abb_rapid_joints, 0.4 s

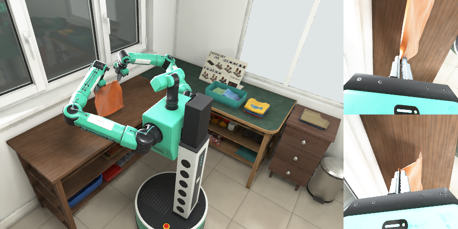R joints 109 36 -81 100 -91 100 -21, 611 -158 1074, 35 -3 -93, -93 9 -36, 3. L joints 107 23 -78 92 87 -98 -26, 629 50 1072, 35 -4 -93, -93 8 -36, 5. Torso joints 483. Base. Camera -541 1024 1963, 40 -70 -60, -85 -53 5
T_ROB_R: MoveAbsJ [109.4,36.3,-80.8,100.2,-90.6,99.9,-21.1], vmax, fine, tool0;
T_ROB_R: g_MoveTo 2.5;
T_ROB_L: MoveAbsJ [106.6,23.0,-78.2,91.8,87.0,-98.2,-26.5], vmax, fine, tool0;
T_ROB_L: g_MoveTo 5.3;
Set_torso [482.7];
Set_base [0.0,0.0,0.0];

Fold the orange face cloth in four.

T_ROB_R: MoveAbsJ [107.9,35.4,-82.3,96.5,-97.4,95.7,-24.6], vmax, fine, tool0;
T_ROB_R: g_MoveTo 0.0;
T_ROB_L: MoveAbsJ [105.2,21.5,-79.4,87.2,81.1,-93.9,-30.1], vmax, fine, tool0;
T_ROB_L: g_MoveTo 7.0;
Set_base [0.0,-0.1,0.0];
